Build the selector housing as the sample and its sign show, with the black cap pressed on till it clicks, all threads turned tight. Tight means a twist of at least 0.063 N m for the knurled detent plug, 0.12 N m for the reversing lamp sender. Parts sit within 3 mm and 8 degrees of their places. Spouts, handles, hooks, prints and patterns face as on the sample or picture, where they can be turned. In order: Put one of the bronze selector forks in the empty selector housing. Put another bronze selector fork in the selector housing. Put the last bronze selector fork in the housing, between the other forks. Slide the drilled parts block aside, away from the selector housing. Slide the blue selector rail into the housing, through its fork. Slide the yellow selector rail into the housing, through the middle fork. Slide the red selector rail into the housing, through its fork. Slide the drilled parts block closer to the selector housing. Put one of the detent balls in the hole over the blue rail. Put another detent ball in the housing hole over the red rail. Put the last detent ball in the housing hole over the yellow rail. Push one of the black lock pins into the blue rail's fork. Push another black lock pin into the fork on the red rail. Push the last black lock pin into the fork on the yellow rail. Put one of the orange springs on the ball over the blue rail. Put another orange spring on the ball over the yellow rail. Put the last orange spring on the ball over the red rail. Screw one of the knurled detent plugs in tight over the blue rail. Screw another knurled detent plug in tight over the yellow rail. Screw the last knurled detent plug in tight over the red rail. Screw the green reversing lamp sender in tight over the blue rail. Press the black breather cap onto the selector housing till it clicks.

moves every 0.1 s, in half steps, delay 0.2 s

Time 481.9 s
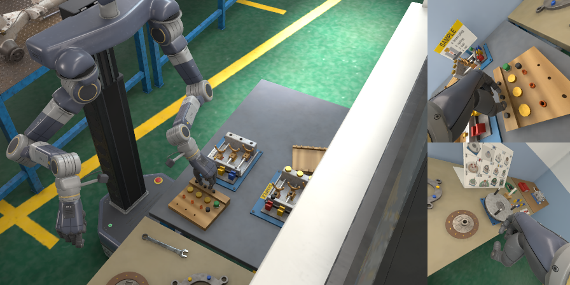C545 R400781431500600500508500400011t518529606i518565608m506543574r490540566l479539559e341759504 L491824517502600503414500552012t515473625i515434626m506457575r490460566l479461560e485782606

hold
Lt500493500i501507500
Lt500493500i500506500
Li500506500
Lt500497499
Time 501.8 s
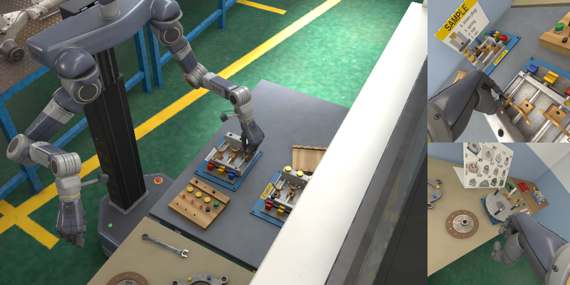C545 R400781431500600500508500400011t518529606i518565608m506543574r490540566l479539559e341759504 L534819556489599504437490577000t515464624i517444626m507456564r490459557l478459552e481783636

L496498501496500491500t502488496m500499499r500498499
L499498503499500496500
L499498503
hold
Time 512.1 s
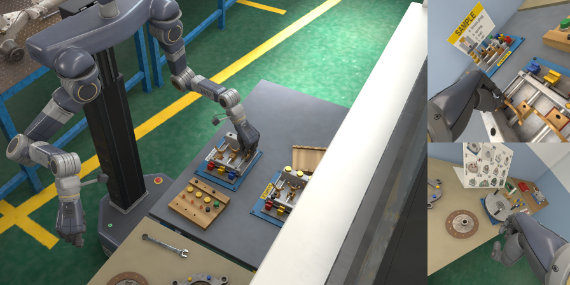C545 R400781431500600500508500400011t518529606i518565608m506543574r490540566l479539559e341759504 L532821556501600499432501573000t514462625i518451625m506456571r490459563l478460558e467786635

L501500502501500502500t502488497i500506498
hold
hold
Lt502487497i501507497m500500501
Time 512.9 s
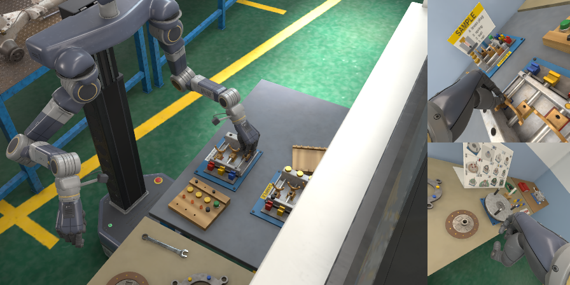C545 R400781431500600500508500400011t518529606i518565608m506543574r490540566l479539559e341759504 L532821556500600499432501573000t513460625i517450625m506457569r490459562l479460556e467786635

L498474501t502490497i501508497
L493456494t502497498i500502499m500500502r500500501l500500501
L482450481502498499500t502508499i499491500m500500504r500500502l500500502
L467460459505498496500t501513499i498484500m500500505l500501503
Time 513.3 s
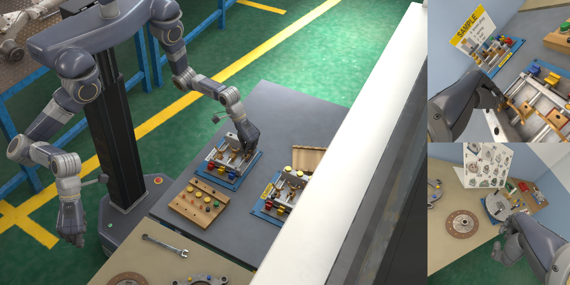C545 R400781431500600500508500400011t518529606i518565608m506543574r490540566l479539559e341759504 L532817556500600500432500573000t513459625i517449626m506456569r490459562l479460556e469786635

L453474439506498493500t501512500i499487500m500500504r500500502l500500502
L444490425506496493500r500500502e551492466
L439500418508496493500i500498500r500500502e557488453
L436508415507496491500l501500501e558484438
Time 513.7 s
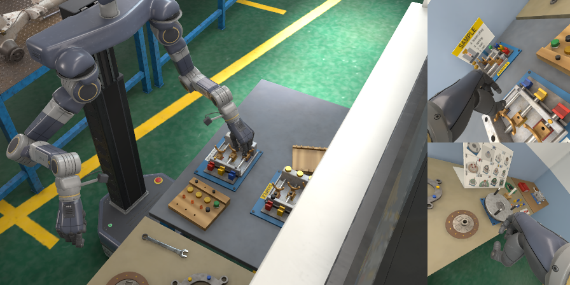C545 R400781431500600500508500400011t518529606i518565608m506543574r490540566l479539559e341759504 L525810545504600503431500572010t515471624i515435625m506456574r490460564l478461559e476785632

L436512415505496492500e553480426
L436514415506498493500
L437518417508498493500
L441522424506498493500
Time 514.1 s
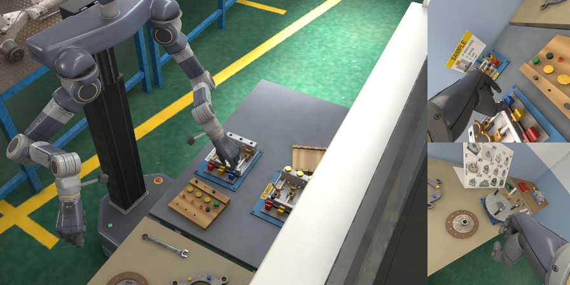C545 R400781431500600500508500400011t518529606i518565608m506543574r490540566l479539559e341759504 L512812527509599510428500570012t515472624i515434625m506456575r490460566l479461560e489782619

L451524437504498494500
L469522463
L485518484499500498500
L494510496
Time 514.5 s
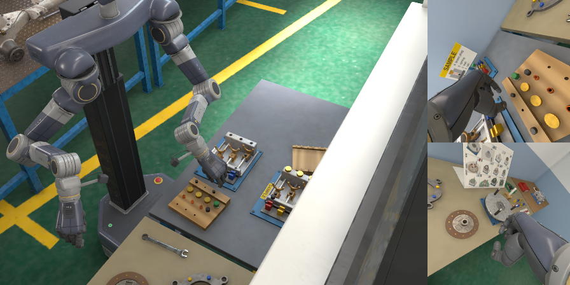C545 R400781431500600500508500400011t518529606i518565608m506543574r490540566l479539559e341759504 L500817511514598515427500568012t515472624i515434625m506456575r490460566l479461560e493777600

L496504501500500500500
hold
hold
hold
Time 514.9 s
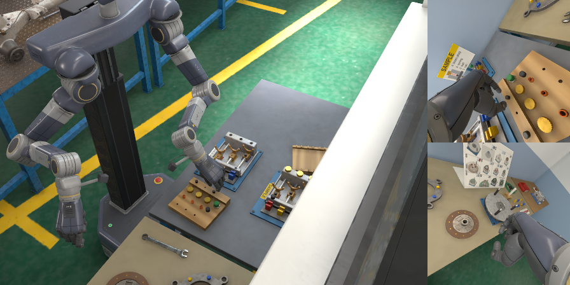C545 R400781431500600500508500400011t518529606i518565608m506543574r490540566l479539559e341759504 L499819510514598515427500568012t515472624i515434625m506456575r490460566l479461560e492776597

hold
L501508502
L500520500
L498522501e502500499
L499518503
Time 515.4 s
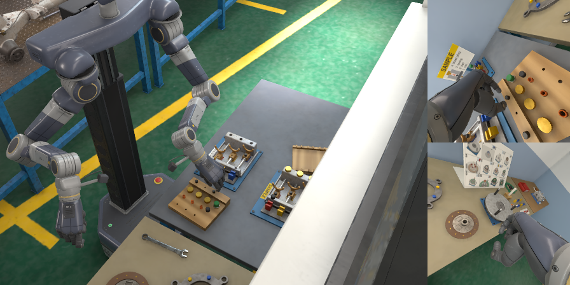C545 R400781431500600500508500400011t518529606i518565608m506543574r490540566l479539559e341759504 L499820510514598515427500568012t515472624i515434625m506456575r490460566l479461560e492776597

L501512502
L499506503
hold
hold
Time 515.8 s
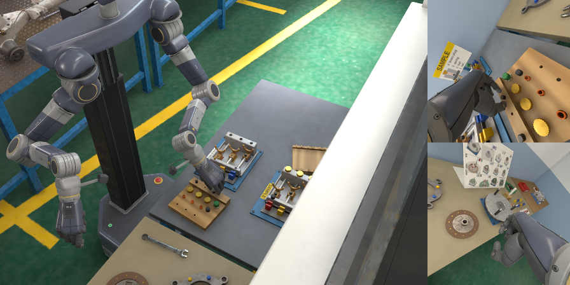C545 R400781431500600500508500400011t518529606i518565608m506543574r490540566l479539559e341759504 L499824510514598515427500568012t515472624i515434625m506456575r490460566l479461560e492777597

hold
L501502502
L499504503500502500500t500495500i500504500
Li500505500
Lt500494500i500505500
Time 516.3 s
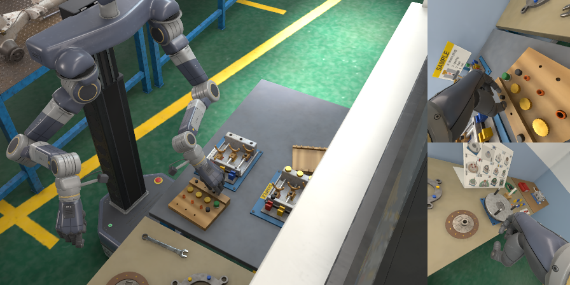C545 R400781431500600500508500400011t518529606i518565608m506543574r490540566l479539559e341759504 L499824510514598515427500568012t515472624i515434625m506456575r490460566l479461560e492777597

Lt500495500i501506500
Lt500495500i501507500
Lt500497500i501508500
L498504505501500502500t500500499i501509499
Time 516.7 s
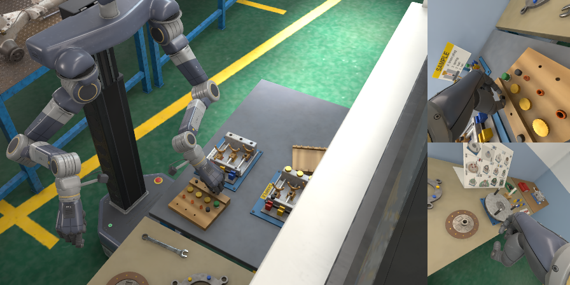C545 R400781431500600500508500400011t518529606i518565608m506543574r490540566l479539559e341759504 L499824509515598515428500569005t515467625i515438626m506457574r490460566l479461560e492777597

Lt500497499
Lt501491498i502509497m500500499r500500499l500500499
Lt501485496i502513495m500500497r500500497l500500497
L498502505t502483494i503516493
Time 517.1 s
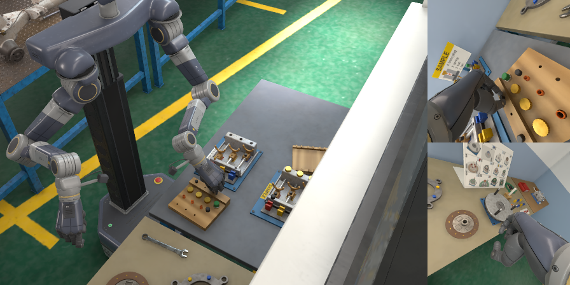C545 R400781431500600500508500400011t518529606i518565608m506543574r490540566l479539559e341759504 L499824509514598515427500569002t515466625i516443627m506457574r490460566l479461560e492777597

L500492504m500500497r500500497l501500497
L499478503t502484495i503517494m500500497r500500497
L499464503t501489497i502513496m500500497l501499498
L500458504t501493498i501509497m500500497r500500497l500500498
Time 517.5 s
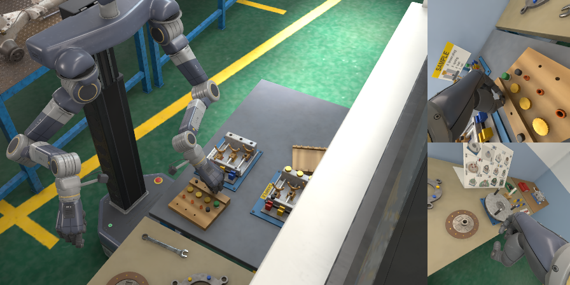C545 R400781431500600500508500400011t518529606i518565608m506543574r490540566l479539559e341759504 L499824510514598515428500569000t515464624i516443626m506456571r490460563l479461557e492777597

L502458516500498500500m500500497l500500498
L504462533500496500500t501492498m500500497r500499498l500499498
L506470560500494500500e497514544
L508480584500492500500t501490497m500499498e485524568
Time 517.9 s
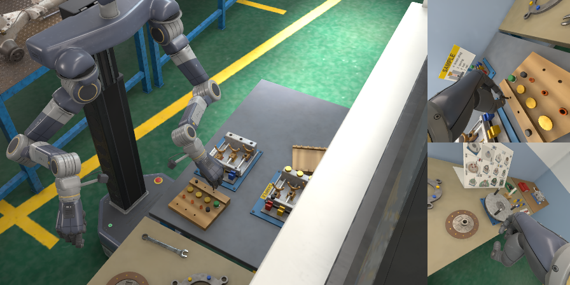C545 R400781431500600500508500400011t518529606i518565608m506543574r490540566l479539559e341759504 L499816511514598515427500569000t515465625i516444626m506456567r490460560l479460554e493776597

L510488601500490500500r500499499e465532584
L511492603500488500500t502488497i502510497l500499499e447534586
L508496583500490500500t502488496i502512496m500500499r500499498
L504500561503494501500t502486496i502514495m500500498l500499499e435522548
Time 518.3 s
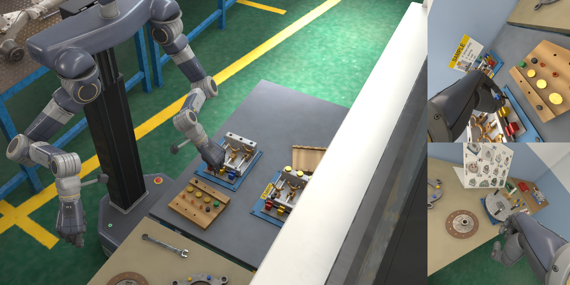C545 R400781431500600500508500400011t518529606i518565608m506543574r490540566l479539559e341759504 L501811527513598515423500564000t515465625i516443626m507455565r490459558l479459553e489781611

L504504550503496501500t502485495i502516494r499499498l500500499
L506502549500494500500t501490497i502512496e441512537
L506504549499494498500t501492498i501509497r500499500e482500543
L507512553500494500500m500500501r500500501l501500501e534484556
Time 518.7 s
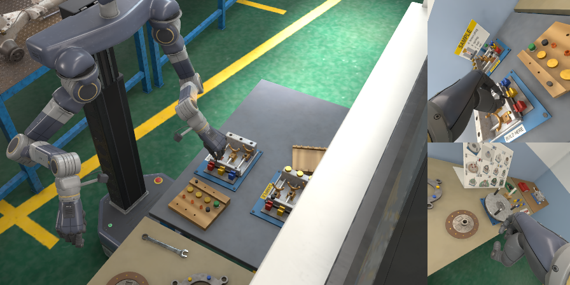C545 R400781431500600500508500400011t518529606i518565608m506543574r490540566l479539559e341759504 L502811542511598516420499560000t515464625i516443626m507455563r490458557l478458552e474787624

L509520557500494500500
L504524544
L498522524501498502500m500500501l500501500
L497516510
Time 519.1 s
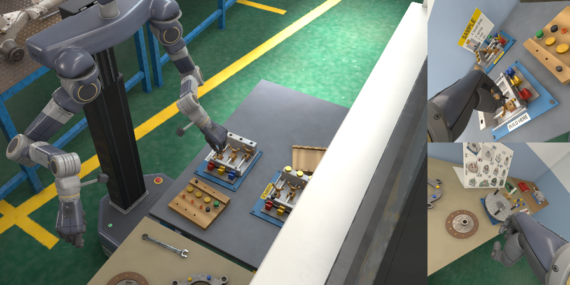C545 R400781431500600500508500400011t518529606i518565608m506543574r490540566l479539559e341759504 L504813553511598516417500556000t515465625i516443626m507455564r490457557l479458552e478784636

hold
L499502503r500500501
Lt502491497
hold
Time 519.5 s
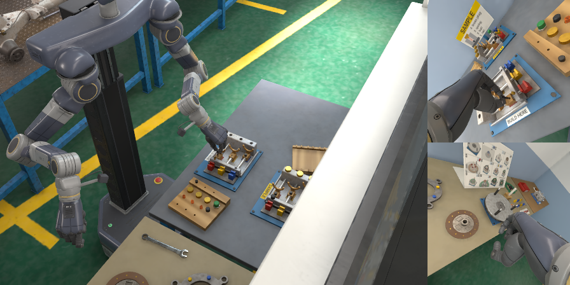C545 R400781431500600500508500400011t518529606i518565608m506543574r490540566l479539559e341759504 L504817556510598517417500555000t515465625i516443626m507455565r490458557l478459552e481782640

hold
L500500500499500498500
L498502501499500496500
L499504503
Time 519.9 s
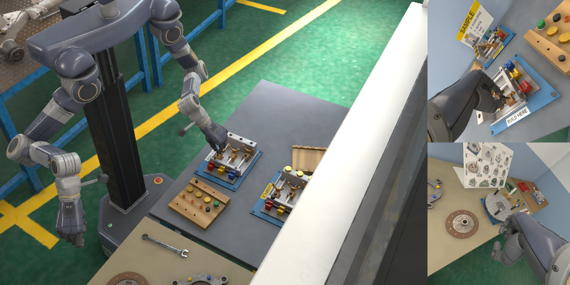C545 R400781431500600500508500400011t518529606i518565608m506543574r490540566l479539559e341759504 L504817556510598517417499555000t515464625i516443626m507455565r490458558l478459552e481782640

L501504502
L501504502
L499506503
hold
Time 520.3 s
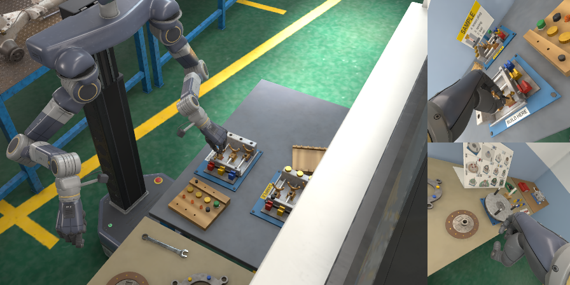C545 R400781431500600500508500400011t518529606i518565608m506543574r490540566l479539559e341759504 L504818556512598516417501555000t515464625i516443626m507455565r490458558l478459552e481781640

L501504502
Lt501490497i502510497
Lr500500499
L500502504t502489497i502511497l500499500
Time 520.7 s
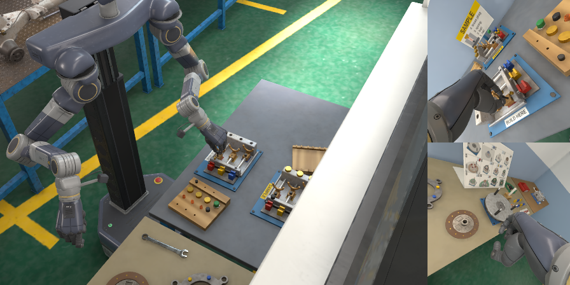C545 R400781431500600500508500400011t518529606i518565608m506543574r490540566l479539559e341759504 L504818556512598516417501555000t515464625i516443626m507455565r490458558l478459552e482781640

Lt502488497i502513496m500500499l500499499
Lt502484495i502517494
Lt503475490i504526488l501500500
L499504503t505466483i507534481
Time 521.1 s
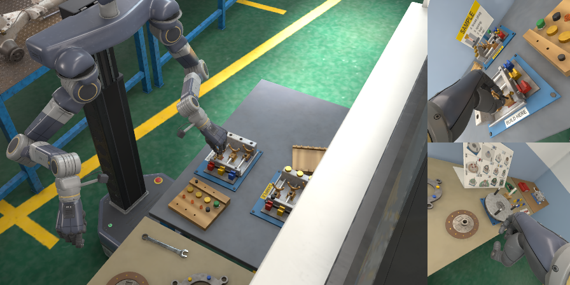C545 R400781431500600500508500400011t518529606i518565608m506543574r490540566l479539559e341759504 L504818556512598516417501555000t515464625i516443627m507455564r490458557l478459552e482781640

L499508503i507534481r500499499
L499510503t505469486i506531484m500500499l500500499
L500514504t506468485i506532483
L500518504t507467483i507534481
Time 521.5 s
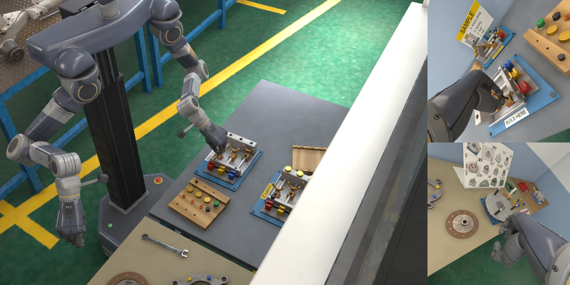C545 R400781431500600500508500400011t518529606i518565608m506543574r490540566l479539559e341759504 L504819556512598516417501555000t514463624i516444626m507455564r490457557l479459552e482781640

L499522503
L499524503
L500522504
L498520505
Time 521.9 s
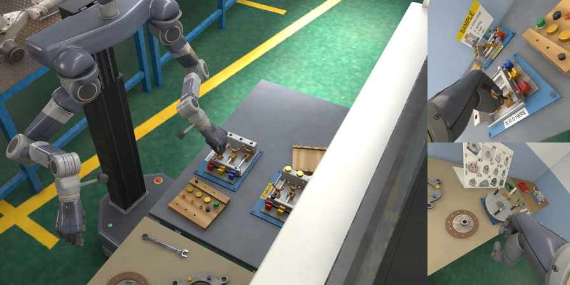C545 R400781431500600500508500400011t518529606i518565608m506543574r490540566l479539559e341759504 L504821555512598516417502555000t511462624i516443626m507455563r490457556l478459551e482781640

L498522505t513469485
L498524505
Lt510472486
hold
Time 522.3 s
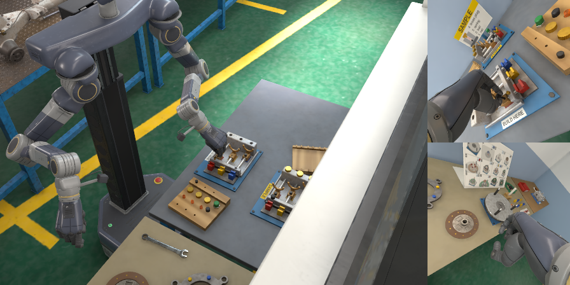C545 R400781431500600500508500400011t518529606i518565608m506543574r490540566l479539559e341759504 L503823555512598516417501555000t509458622i517448625m507455563r490457556l478459551e482781641

hold
hold
L505506507t505484494i503516492m500501503r500502502l501501503
L505500509t504500501i500501500m500500504r500501504l500501503
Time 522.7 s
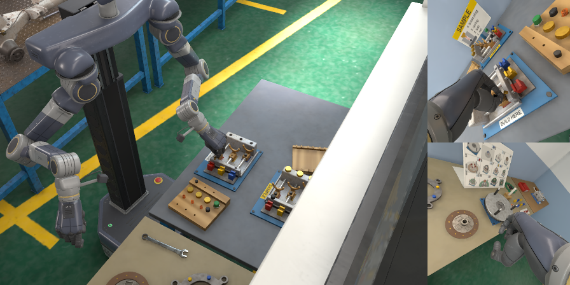C545 R400781431500600500508500400011t518529606i518565608m506543574r490540566l479539559e341759504 L503823555512598515417502556000t512456622i517451624m507455563r490457556l478459551e482781641

Lt504511502i498489501m500500506r500502506l500502506
L507498508t504514502i498485501m500500506r500501503l500501504
L505488507t502513501i497483501m500500506r500500502
L500478504i498486501m500500502r500500502l501500502
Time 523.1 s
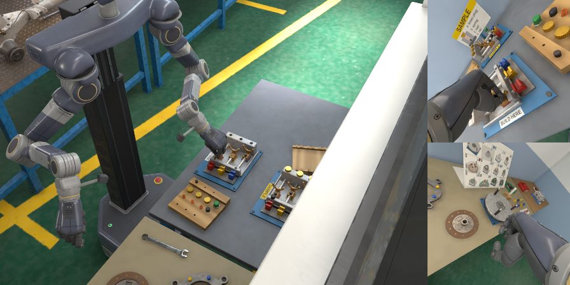C545 R400781431500600500508500400011t518529606i518565608m506543574r490540566l479539559e341759504 L503823555512598516417501556000t513459623i517450624m507455567r490458560l478460554e482781641

L498474501i499496500m499500502
L498476501i500501500r500500502
L498484501r500500502l500500502
L501492502m500501501
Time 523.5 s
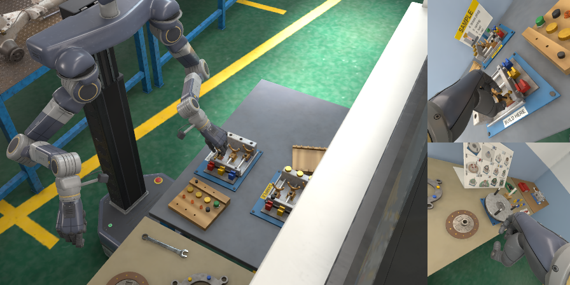C545 R400781431500600500508500400011t518529606i518565608m506543574r490540566l479539559e341759504 L504820556512598516417501555013t515472624i515432625m507456572r490459563l479461558e482781641

Lr500501501
Li500501500r500501501
hold
hold
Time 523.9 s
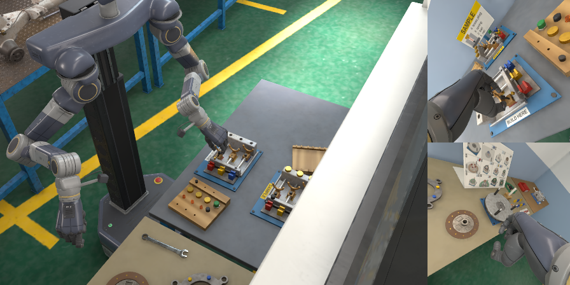C545 R400781431500600500508500400011t518529606i518565608m506543574r490540566l479539559e341759504 L504817556512598516417501555012t515472624i515434625m506457574r490460566l478461560e482781640

L499498503i500499500
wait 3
L506502504502500499500i500501500
L513506506
L510512505
L504516505501498502500
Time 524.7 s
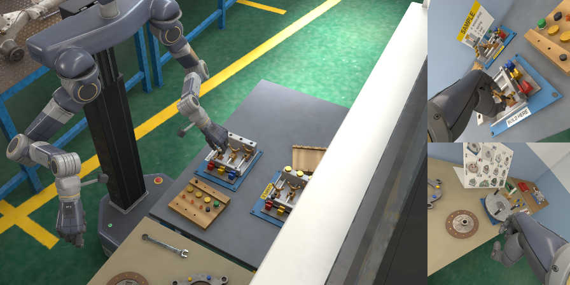C545 R400781431500600500508500400011t518529606i518565608m506543574r490540566l479539559e341759504 L505818556512598517417501556012t515472624i515434625m506457574r490460566l478461560e482781640

L499510503
L498502501500500500500
hold
L499500503t500497500i500504500
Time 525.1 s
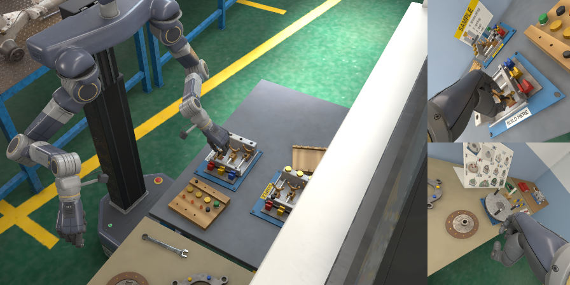C545 R400781431500600500508500400011t518529606i518565608m506543574r490540566l479539559e341759504 L506820556511598518416500555012t515472624i515434625m506457574r490460566l478461560e482781640

Lt500496500
Lt500496500i500505500
Lt500496500i500505500
Lt500497500i501505500
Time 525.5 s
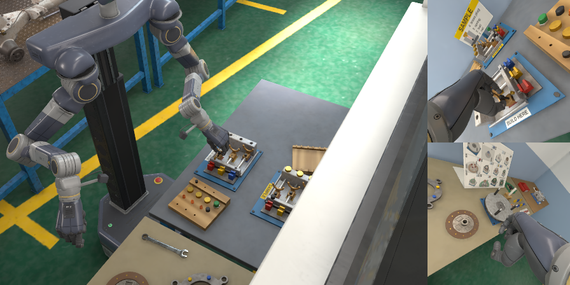C545 R400781431500600500508500400011t518529606i518565608m506543574r490540566l479539559e341759504 L505820556512598518416500555008t515469624i515437625m506457574r490460566l478461560e482781640

Lt500497500i501505500
Lt500497500i501505500
Lt500501500i500505500
Lt500495499i500505498
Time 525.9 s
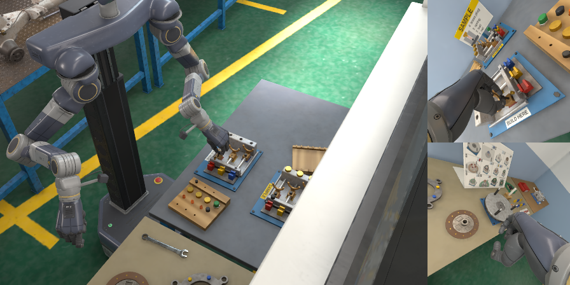C545 R400781431500600500508500400011t518529606i518565608m506543574r490540566l479539559e341759504 L505820556512598518416500555002t515467624i516442626m506457574r490460566l478461560e482781640

Lt501486495i502513494m500500498r500500498l500500498
Lt502478492i504520491m500500497r500500497l501500497
Lt503477491i504520491m500500497r500500497
Li504520491m500500497r500500497l501499497
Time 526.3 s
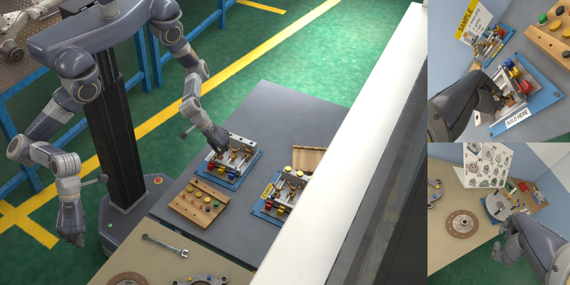C545 R400781431500600500508500400011t518529606i518565608m506543574r490540566l479539559e341759504 L505820556512598518416500555000t515466624i516445625m506457573r490460565l478461559e482781640

L496498501m500500497r500500497
L492498501m500500497r500500497l500500498
L489496500m500500497r500500497l500500498
L489496500
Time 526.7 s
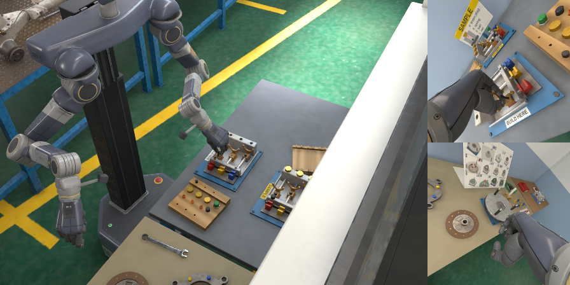C545 R400781431500600500508500400011t518529606i518565608m506543574r490540566l479539559e341759504 L505820556512598518416500555000t515465624i516445625m506456569r490460561l479460555e482781640

L494498500m500500497r500499497l500499498
L498500501
L499506503m500500497l500499498
L497510503m500499498r499499499
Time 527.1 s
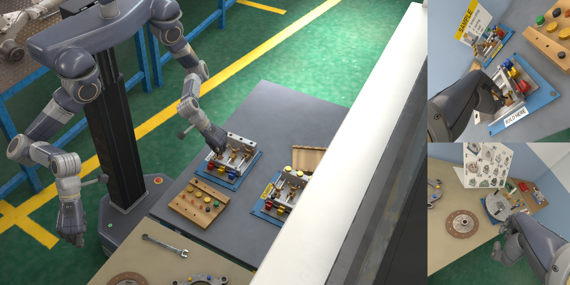C545 R400781431500600500508500400011t518529606i518565608m506543574r490540566l479539559e341759504 L504820556512598518416500555000t515465624i516445625m506456566r490460558l479459553e482781640

L497512503
L499516503
L499516503i504521490m500499499r500498499
hold
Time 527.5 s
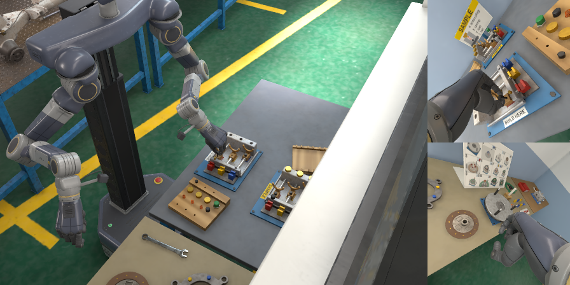C545 R400781431500600500508500400011t518529606i518565608m506543574r490540566l479539559e341759504 L504821556512598517416501555000t514464624i516445625m506455563r490459557l478459551e482781640

hold
hold
L499500503t504484495i503516494
L498492505t501495498i500506498e491504499
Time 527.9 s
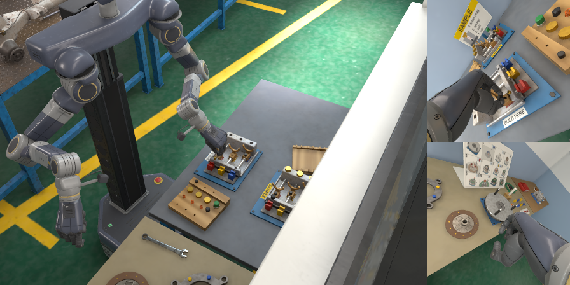C545 R400781431500600500508500400011t518529606i518565608m506543574r490540566l479539559e342759504 L504821556512598517416501555000t513464623i517444625m506454563r490457556l478459551e482781640

L499492503t500501500i499500500e492502501
L499494503t499502500i499499500e497500499
Lt500503500i500497500
L501498504t500504500i500497499
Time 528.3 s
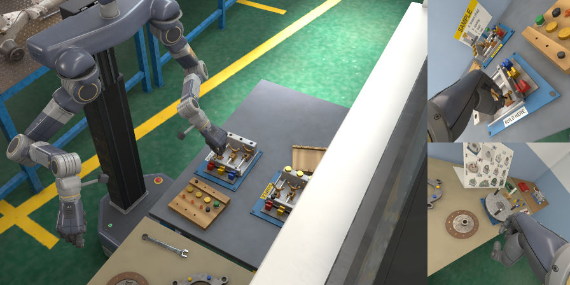C545 R400781431500600500508500400011t518529606i518565608m506543574r490540566l479539559e341759504 L504820556512598518417500555003t514466624i517443626m506454563r490457556l478459551e481782640

Lt500506500i498492499m500501505r500502504l500500503
Lt502496501i499499500m500502512r500503510l501502508
Lt502496501i499498501l501502508
Lt501495500i499499500
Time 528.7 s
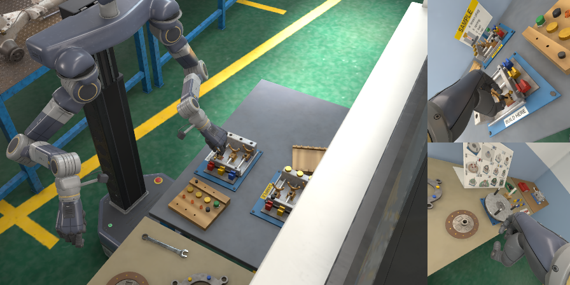C545 R400781431500600500508500400011t518529606i518565608m506543574r490540566l479539559e341759504 L504820556512598518416500555009t514470624i516436625m506456568r490459560l478460555e481782640

Lt500494500
Lt500496499i500505499
Lt501489496i502513497m500500497r500500498l500500498
Lt502483493i503519494r500500497
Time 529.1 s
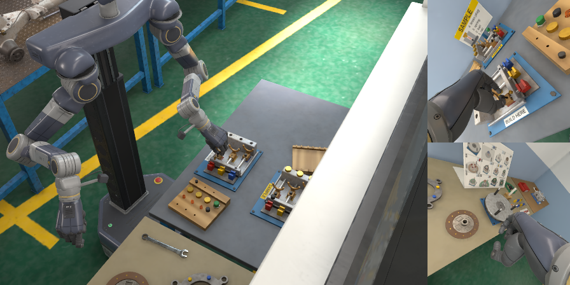C545 R400781431500600500508500400011t518529606i518565608m506543574r490540566l479539559e341759504 L504820556512598518416500555004t515465625i515436625m506456575r490460566l479461560e481782640

Lt503479491i504520492m500500497r500500497l501500497
L498498501m500500497r500500497
L496498501m500500497r500500497l501500498
L496498501m500500497r500500497l500500498
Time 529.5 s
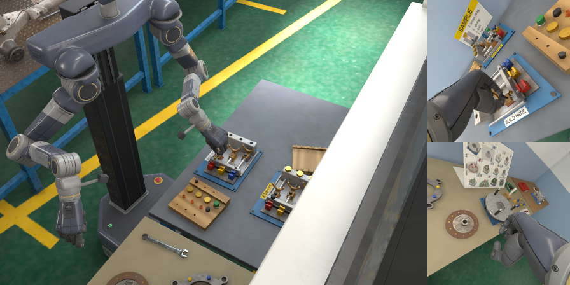C545 R400781431500600500508500400011t518529606i518565608m506543574r490540566l479539559e341759504 L504820556512598518416500555000t515462623i518442625m506456571r490460563l479461557e481782640

Lm500500497r500500497l500500498
L498502501
L498504501m500500497r500499497l500499498
L499506503
